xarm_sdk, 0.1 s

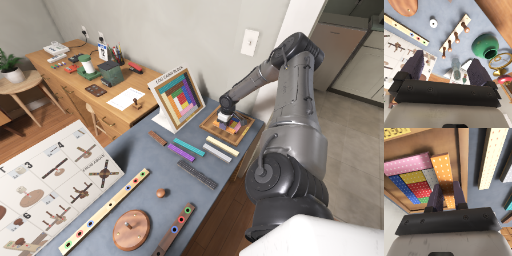R 125 -722 60, 0 0 -100, 43 90 0, 24. L 479 42 335, 0 0 -100, 0 100 0, 94. Base. Head -79 47. Camera 175 -78 709, 13 -67 -73, -98 -19 0
right.set_servo_cartesian([124.8, -722.3, 60.3, 179.9, -0.2, 154.3])
right.set_gripper_position(219)
left.set_servo_cartesian([479.2, 42.3, 334.5, -179.9, 0.0, -180.0])
left.set_gripper_position(850)
base.move(0.0, 0.0, 0.0)
head.move(-78.9, 47.1)

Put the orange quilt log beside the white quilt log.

right.set_servo_cartesian([121.7, -727.0, 56.3, 180.1, -0.2, 154.3])
right.set_gripper_position(2)
left.set_servo_cartesian([479.4, 42.3, 334.6, -180.0, 0.0, -180.0])
base.move(-0.1, -0.2, 0.0)
